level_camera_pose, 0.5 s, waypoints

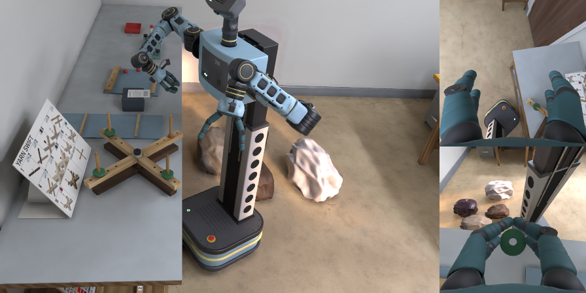R -149 1038 1809, 75 65 14, 18 1 -98, 0, tips 19 -6 130, 19 7 130, -19 30 131, -19 -29 131. L 63 759 1010, -21 88 -43, -98 -16 14, 112, tips 19 66 131, 19 -66 131, -19 -66 131, -19 66 131. Base. Camera 1196, 5 61 79, 100 -7 0
R463760702575565514518501402000t500500500i500500500m500500500r500500500 L516690503479588457402484514112t500500500i500500500m500500500r500500500 B500500500

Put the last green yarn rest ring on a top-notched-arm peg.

R454738653570565531540500408000t500502499i500497498m500494499r500506499 L516690502479588457402484514112
